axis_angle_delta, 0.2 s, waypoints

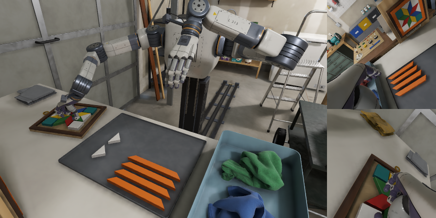R 590 -423 50, 3 0 -100, 18 -98 0, 30, tips 16 16 107, 16 78 107, 6 44 74, -10 40 66, -21 39 59. L 526 113 359, 0 0 -100, -100 0 0, 96, tips 15 12 123, 21 -106 124, 4 -106 125, -13 -107 122, -28 -104 102. Base. Camera 1102 347 608, -77 -37 -52, -45 89 3

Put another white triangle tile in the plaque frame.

right position: 1.3 5.1 0.0; rotation: 0.07 0.21 -0.98 2.6; gripper: 3.0; thumb: 0.0 0.0 0.0; index: 0.0 0.0 0.0; middle: 0.0 -0.1 0.0; ring: 0.0 0.0 -0.1; little: 0.0 0.1 0.0
left position: 0.0 0.0 0.0
base: 0.0 0.0 0.0
